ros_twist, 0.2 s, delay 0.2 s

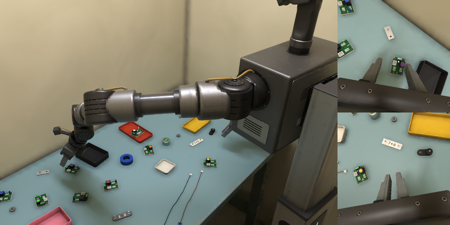R 333 -39 91, 40 30 -87, 60 -80 0, 13. L 606 604 87, 42 28 -86, 56 -83 0, 54. Base. Camera -436 889 954, 66 -52 -54, -61 -79 1

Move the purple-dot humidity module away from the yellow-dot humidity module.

right_twist: {linear: {x: 0.000, y: 0.000, z: 0.000}, angular: {x: 0.00, y: 0.00, z: 0.00}}
right_gripper: {position: 0.013}
left_twist: {linear: {x: -0.025, y: 0.020, z: 0.031}, angular: {x: 0.07, y: -0.11, z: 0.00}}
left_gripper: {position: 0.054}
cmd_vel: {linear: {x: 0.000, y: 0.000}, angular: {z: 0.00}}
